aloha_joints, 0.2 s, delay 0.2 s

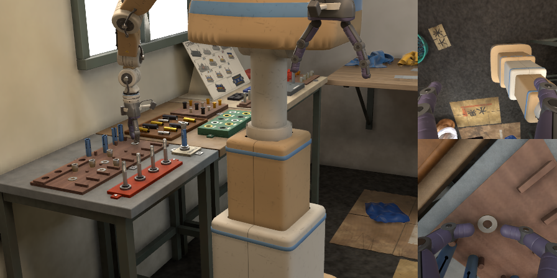R joints -17 57 -117 41 38 6 62, -135 -608 9, 0 0 -100, 63 78 0, 32, tips 0 -24 130, 0 24 131. L joints 117 48 -102 133 -84 19 -96, 293 284 415, 0 0 -100, 0 -100 0, 126, tips 0 75 146, 0 -74 147. Torso joints 731. Base. Camera 1383 713 641, -79 -53 -30, -54 84 -3
[2.040, 0.829, -1.775, 2.314, -1.465, 0.330, -1.671, 1.00, 0.000, 0.075, 0.146, 0.000, -0.074, 0.147, -0.289, 0.996, -2.034, 0.710, 0.666, 0.112, 1.078, 0.25, 0.000, -0.024, 0.130, 0.000, 0.024, 0.131, 0.731, 0.000, 0.000, 0.000]

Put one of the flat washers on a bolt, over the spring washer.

[2.039, 0.828, -1.775, 2.312, -1.465, 0.329, -1.671, 1.00, 0.000, 0.075, 0.146, 0.000, -0.074, 0.147, -0.320, 0.937, -1.997, 0.596, 0.654, 0.154, 1.108, 0.25, 0.000, -0.024, 0.130, 0.000, 0.024, 0.131, 0.731, 0.000, 0.000, 0.000]
